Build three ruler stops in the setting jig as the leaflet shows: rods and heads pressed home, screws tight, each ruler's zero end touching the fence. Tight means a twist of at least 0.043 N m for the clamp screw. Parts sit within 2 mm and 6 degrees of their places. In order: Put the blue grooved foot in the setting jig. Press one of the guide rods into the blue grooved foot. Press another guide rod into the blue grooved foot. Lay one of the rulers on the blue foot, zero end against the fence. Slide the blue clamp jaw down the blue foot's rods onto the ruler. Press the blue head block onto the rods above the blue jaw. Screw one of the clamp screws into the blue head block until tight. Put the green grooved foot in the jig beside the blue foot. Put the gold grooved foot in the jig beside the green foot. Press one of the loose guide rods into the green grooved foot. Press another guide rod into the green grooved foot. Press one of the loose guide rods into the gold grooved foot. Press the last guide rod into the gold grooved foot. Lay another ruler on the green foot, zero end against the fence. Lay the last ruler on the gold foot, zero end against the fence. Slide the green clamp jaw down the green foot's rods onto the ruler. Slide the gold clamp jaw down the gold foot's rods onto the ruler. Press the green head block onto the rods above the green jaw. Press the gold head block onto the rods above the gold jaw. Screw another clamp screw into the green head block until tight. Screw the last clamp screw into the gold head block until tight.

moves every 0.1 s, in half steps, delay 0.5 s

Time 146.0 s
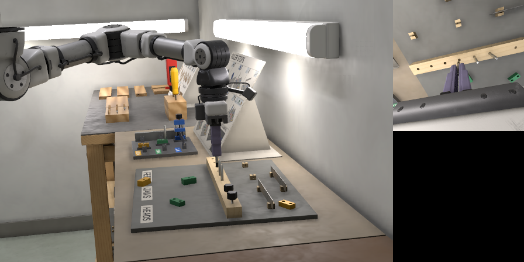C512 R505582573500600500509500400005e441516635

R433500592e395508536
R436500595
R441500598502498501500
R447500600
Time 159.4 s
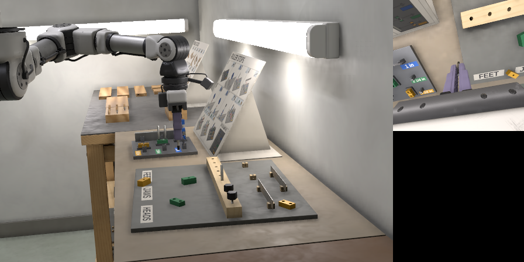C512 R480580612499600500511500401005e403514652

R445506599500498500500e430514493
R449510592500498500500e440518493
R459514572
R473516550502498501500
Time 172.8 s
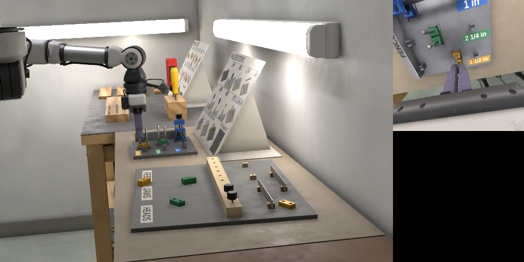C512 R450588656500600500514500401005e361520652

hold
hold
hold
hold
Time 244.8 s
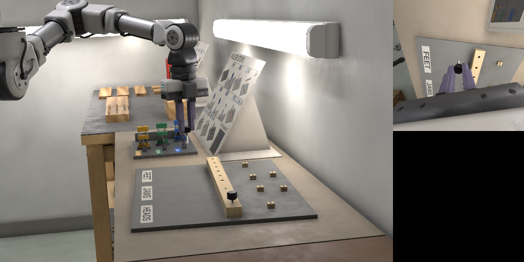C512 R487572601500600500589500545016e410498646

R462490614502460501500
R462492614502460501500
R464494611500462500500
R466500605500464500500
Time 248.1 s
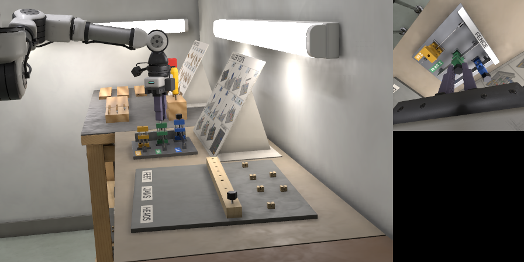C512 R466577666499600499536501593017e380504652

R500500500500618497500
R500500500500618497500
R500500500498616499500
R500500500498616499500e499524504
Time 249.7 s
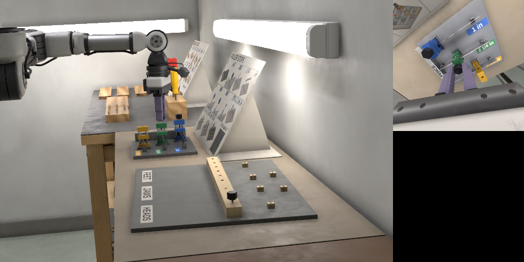C512 R466577666499600499472499404017e378518654

R500498500500618497500
R500500500500618500500
R500500500500612500500
R500500500500588500500
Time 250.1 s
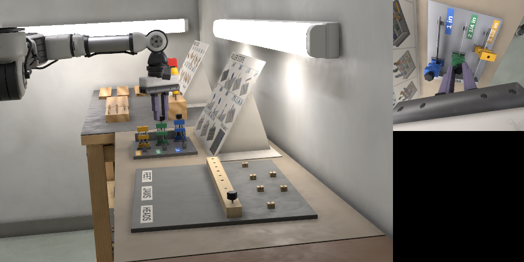C512 R466577666499600498411498454017e378520655

R500498500498560499500
R500498500500530500500
hold
R500500500
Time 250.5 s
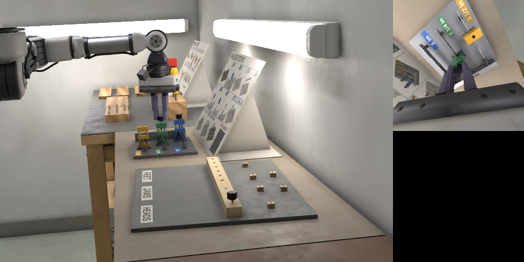C512 R466577666499600499406499534017e378522655

hold
hold
R500500500500500500510
R500500500500500500505
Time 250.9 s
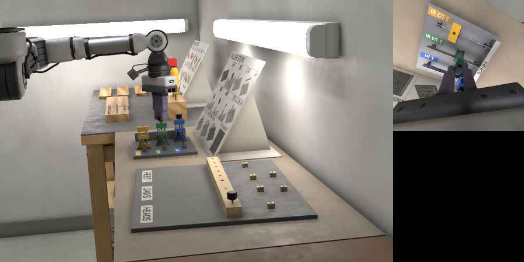C512 R466577666498600498431500572017e378522655

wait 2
R500500500501492498500
R500500500501476498500
R498500499503448500500e493504500
R498500499503414500500
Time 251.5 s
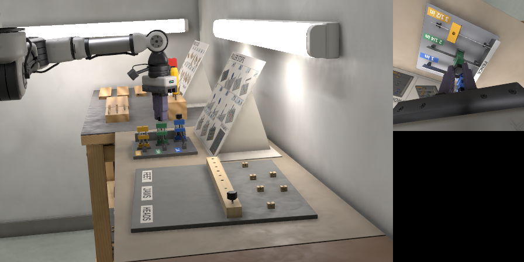C512 R466577666498600499431500573021e378522655

R500500500501392498500
R500500500500384500500
R500500500500382500500
R501500498500382500500
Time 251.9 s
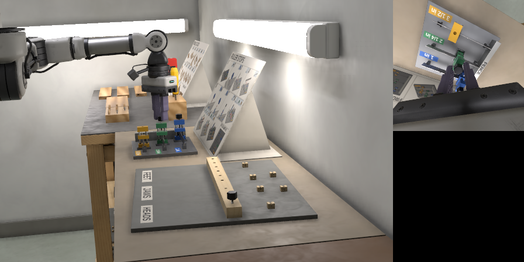C512 R466577666499600499427500568022e378522655

R500500500500382500500
R500500500500382500500
R500500500501380498500
R500500500501382498500
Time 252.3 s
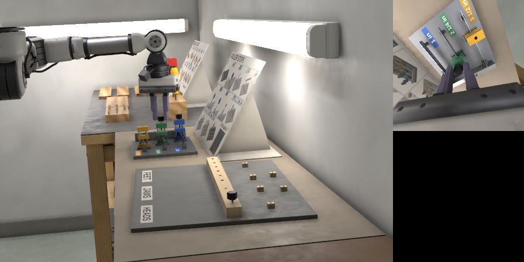C512 R466577666499600500400499507022e377522655

R500500500500382500500
R500500500498382499500
R500500500500382500500e498494499
R500500500500382500500
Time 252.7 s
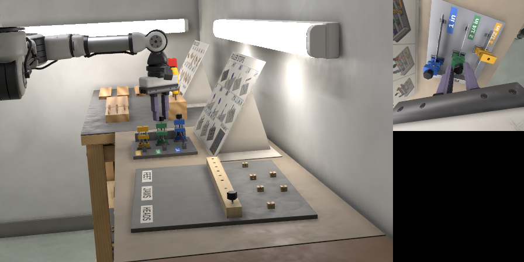C512 R466577666499600500427499432022e378519655

R500500500500382500500
R500500500500382500500
R500500500500382500500
R500500500500382500500
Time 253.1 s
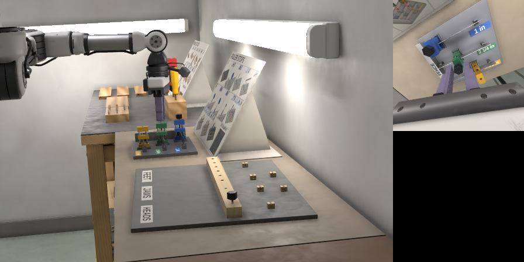C512 R466577666499600500501500400022e378517654

R500500500500382500500
R500500500502382501500
R501500498502382501500e500486497
R501500498500382500500
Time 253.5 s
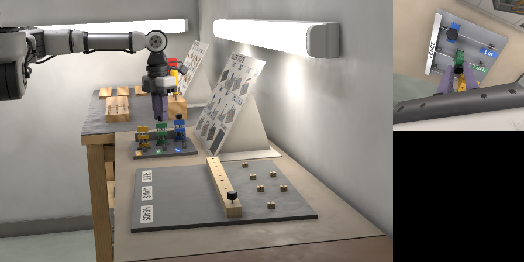C512 R466577666499600500574500432022e377515654

R500500500500380500500
R499500502500380500500
R500500500500398500500
R498500499500426500500
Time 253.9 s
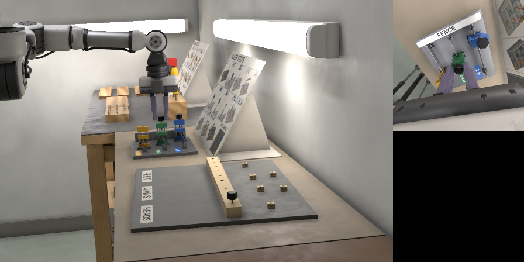C512 R466577666499600500600501508022e378511653

R500500500500458500500
R500498500500482500500
hold
hold
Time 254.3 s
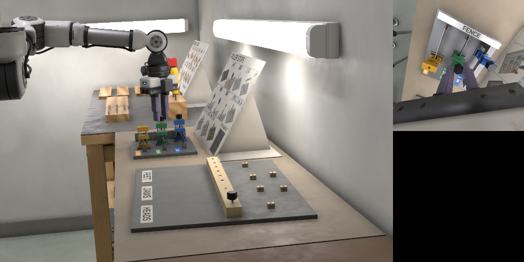C512 R466577666499600500561501579022e378508653

R500500500500500500497
hold
hold
hold
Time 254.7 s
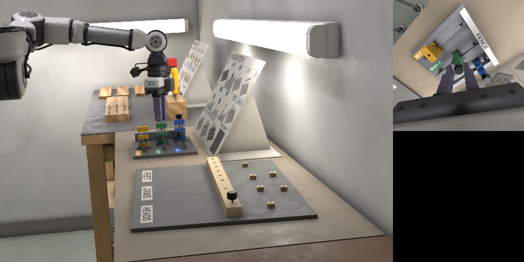C512 R466577666499600500529500596022e379506652

hold
R500502500500500500497
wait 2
R500502500500508500500
R500502500500524500500
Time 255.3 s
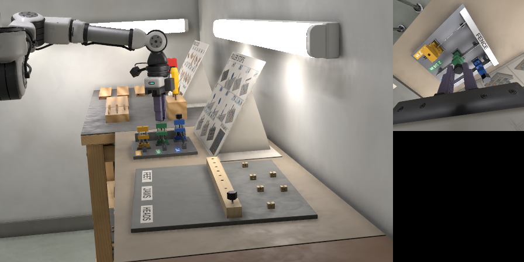C512 R466577666499600500529500596019e379506652

R500502500500554500500
R500502500500586500500
R500502500500610500500e498526506
R500502500500618500500
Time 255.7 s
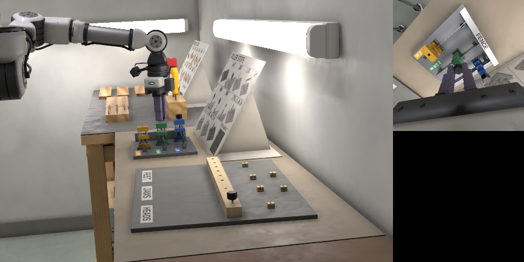C512 R466577666499600500529500596017e379506652

R500502500500618500500
R500502500500618500500
R500500500500618500500
R500500500500618500500
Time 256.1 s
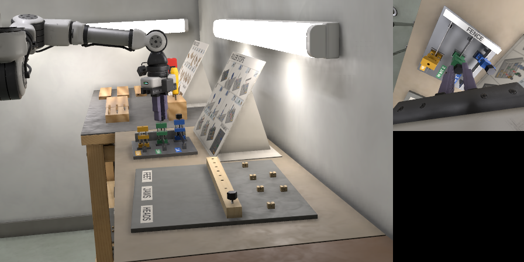C512 R466577666499600500567500574017e378507652

R500500500500618500500
R500500500500620500500
R500500500500620500500
R500500500500618500500
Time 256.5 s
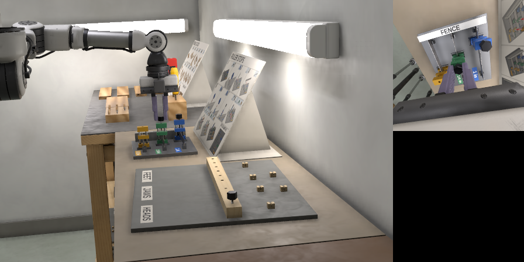C512 R466577666499600500600501501017e378512653

R500500500500618500500e500520503
R500500500500618500500
R500500500500618500500
R500500500500618500500
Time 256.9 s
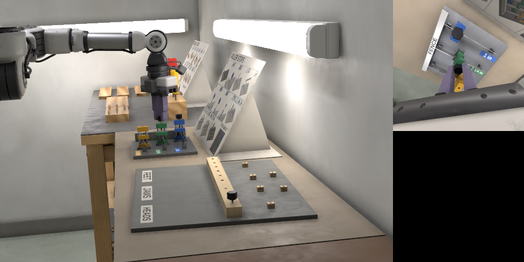C512 R466577666499600500569501427017e377514654

R500500500500618500500
R500500500499618502500
R500500500499618502500
R500500500500618500500
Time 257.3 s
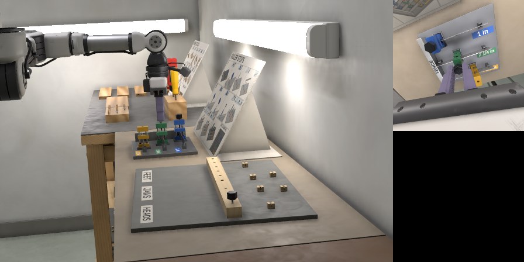C512 R466577666499600500493500400017e377518654

R500500500500618500500
R500500500500618500500
R502500501500618500500
R500500500500618500500
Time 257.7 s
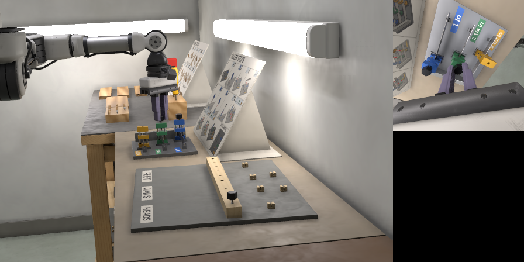C512 R466577666499600500422499437017e377520655

R500500500500604500500
R500500500500576500500
R500500500500544500500
hold
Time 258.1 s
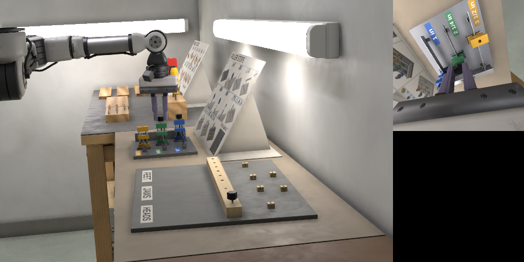C512 R466577666499600500401499514017e377521655

hold
hold
R500500500500500500505
hold
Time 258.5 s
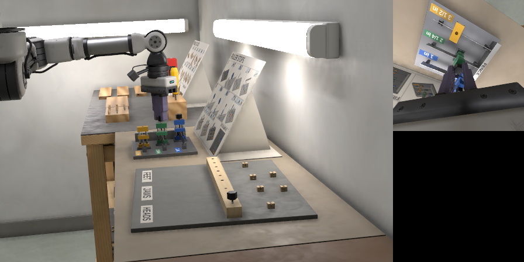C512 R466578666500600500429500570017e377523655

hold
hold
R500500500500492500500
R500498500500476500500
R500498500500446500500e504502501
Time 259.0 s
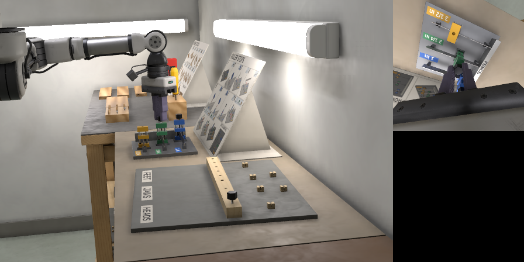C512 R466578666500600500432500573018e377523655

R500500500500414500500
R500502500500392500500
R500500500500384500500
R500500500500382500500
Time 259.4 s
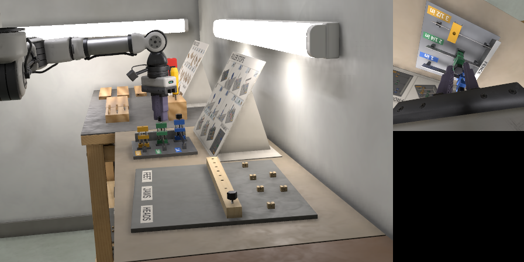C512 R466577666500600500429500570022e377523655

R500500500500382500500
R500500500500382500500
R500500500500382500500
R500500500500382500500
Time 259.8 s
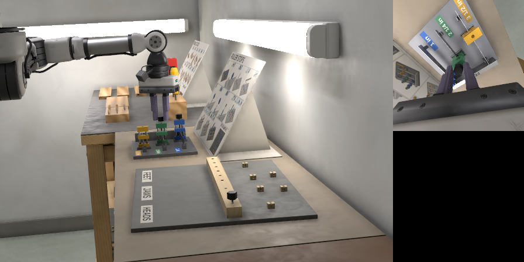C512 R466578666499600500401499517022e377522655

R500500500500380500500
R500498500501380498500e500498500
R500500500501382498500
R500500500500382500500
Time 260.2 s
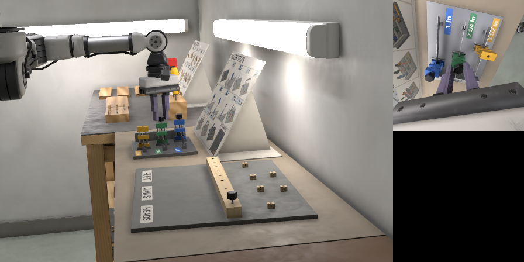C512 R466577666499600500420499440022e377520655

R500500500500382500500
R501500498500382500500
R498500499500382500500
R500500500500382500500
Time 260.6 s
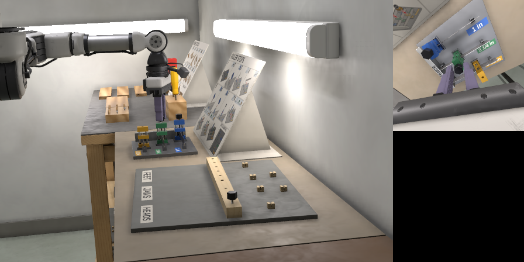C512 R466577666499600500491500400022e378518654

R500500500500382500500
R500500500501382498500
R500500500500382500500
R500500500500382500500
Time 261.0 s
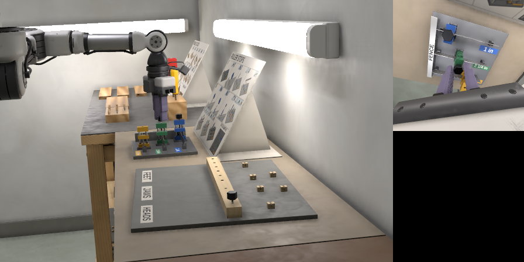C512 R466577666499600500567501425022e378516654

R500500500500382500500
R500500500500382500500
R500500500500382500500e502486497
R500500500500398500500
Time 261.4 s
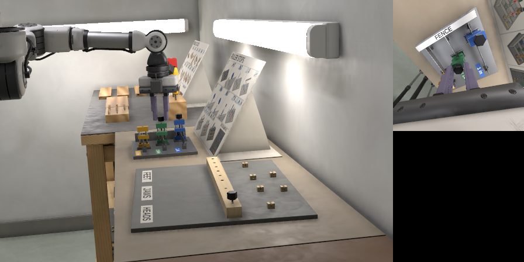C512 R466577666500600500600500498022e378513654

R500500500500426500500
R500500500500456500500
R500500500500480500500
hold
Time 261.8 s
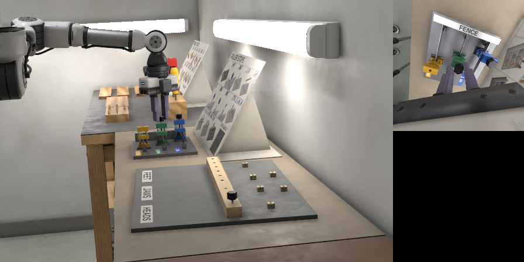C512 R466577666500600500570500572022e378509653

hold
R500500500500502500497
hold
hold
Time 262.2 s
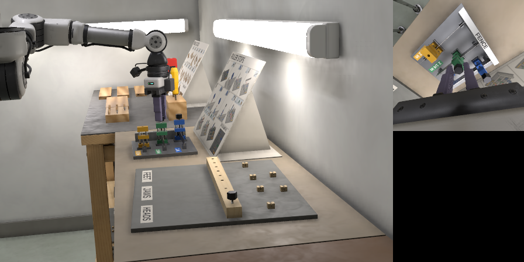C512 R466577666500600500530500596022e378507652

hold
R500500500500500500497
hold
hold
hold
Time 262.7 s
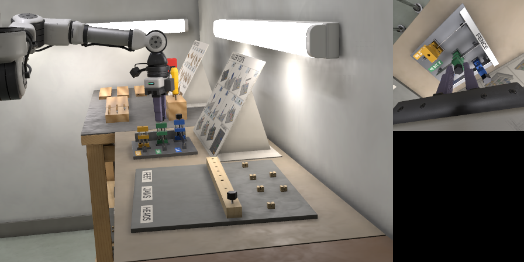C512 R466577666500600500529500596022e378507652

R500500500500508500500
R500500500500524500500
R500500500500552500500
R500500500500586500500
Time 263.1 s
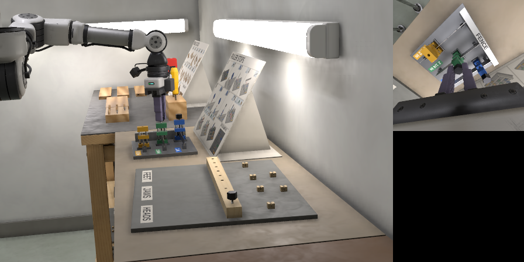C512 R466577666500600500529500596017e378507652

R500500500500608500500
R500500500500618500500
R500500500500618500500
R500500500500618500500
R500500500500618500500
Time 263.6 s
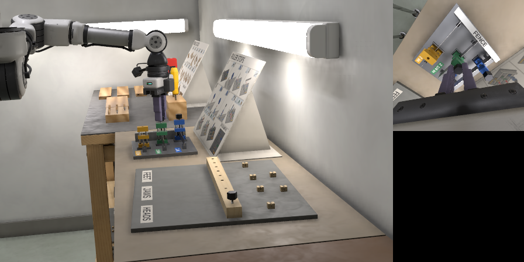C512 R466577666499600500545500589017e378507653

R500500500500618500500e499524504
R500500500500618500500
R500500500500618500500
R500500500500618500500
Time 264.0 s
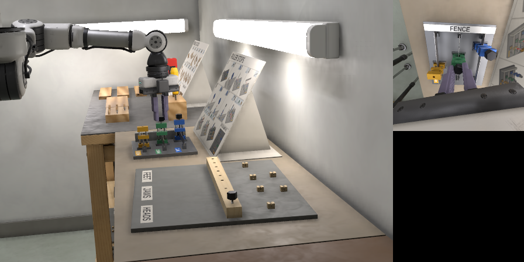C512 R466578666499600500595501531017e378511653

R500500500500618500500
R500500500500618500500
R500500500500620500500
R500500500500620500500
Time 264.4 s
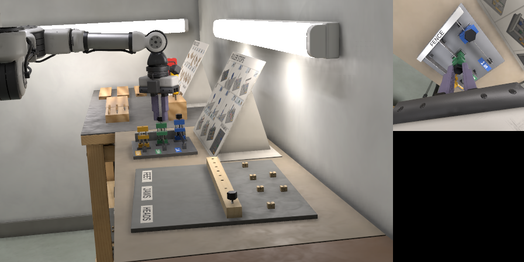C512 R466578666499600500588501452017e377515654

R500500500500618500500
R500500500500618500500
R500500500500618500500
R500498500500618500500
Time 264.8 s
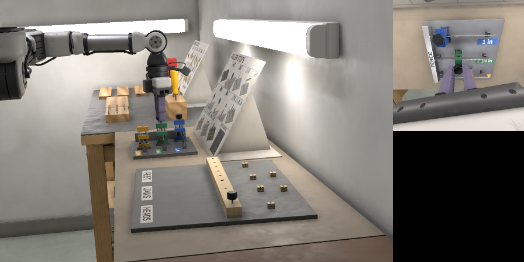C512 R466578666499600500524500403017e377517654

R500498500500618500500
R500500500500618500500e502512501
R500500500500618500500
R500500500500618500500
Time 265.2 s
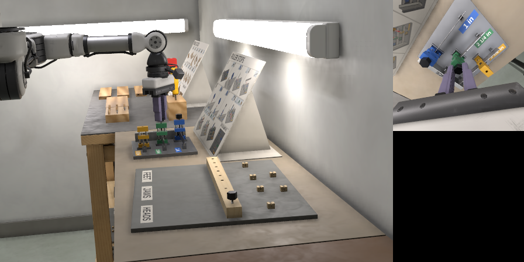C512 R466578666500600500445500416017e377519655

R500498500502618501500
R500498500502602501500
R500500500500576500500
R500500500499544502500
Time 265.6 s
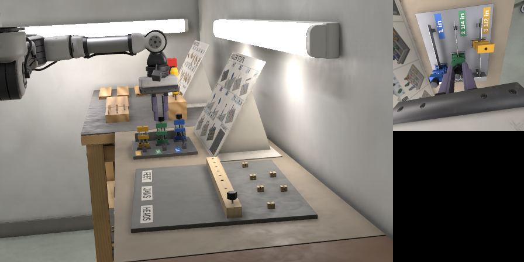C512 R466578666500600500401500483017e377521655

hold
R500498500500504500500
hold
hold
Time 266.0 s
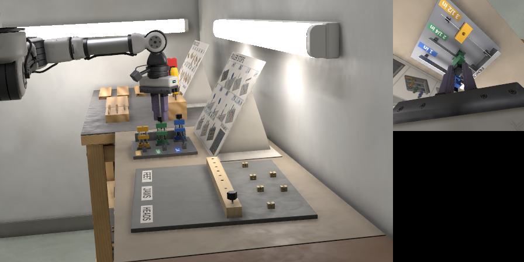C512 R466578666500600500419499558017e377522655

hold
R500500500500500500505
hold
hold
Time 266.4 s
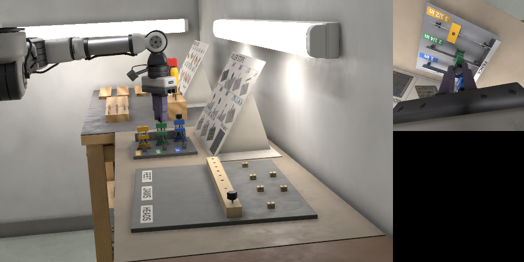C512 R466578666499600500432499573017e377523655

hold
R500500500500498500500
R500500500500484500500
R500500500500464500500
R500500500500430500500e504502501
R500500500500400500500
